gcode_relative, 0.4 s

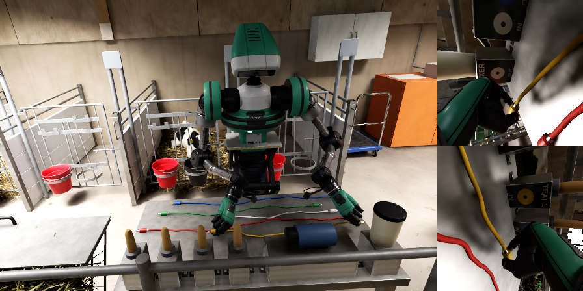R 459 -214 35, 3 -67 -74, 100 9 -4, 3, tips 15 35 124, 16 61 126, 6 44 71, -10 40 63, -21 39 57. L 454 351 45, 4 68 -73, -100 7 0, 3, tips 15 -34 124, 16 -60 125, 6 -44 70, -10 -40 62, -21 -40 56. Base. Camera 1268 -178 771, -91 -1 -41, 2 100 -5

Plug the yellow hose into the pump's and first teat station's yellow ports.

T1 G91 G1 X2.6 Y8.2 Z29.8 A4.0 B8.0 C18.4 S0.0
T1 M100 (thumb) -0.9 -8.0 4.4
T1 M100 (index) -1.5 6.6 3.8
T1 M100 (middle) 0.1 0.2 -3.8
T1 M100 (ring) 0.1 0.0 -3.9
T1 M100 (little) -0.1 0.0 -2.8
T2 G91 G1 X7.8 Y-49.3 Z35.5 A1.1 B1.8 C-19.0 S0.0
T2 M100 (middle) 0.1 -0.1 -3.4
T2 M100 (ring) 0.1 -0.9 -3.2
T2 M100 (little) -0.8 -0.9 -2.8
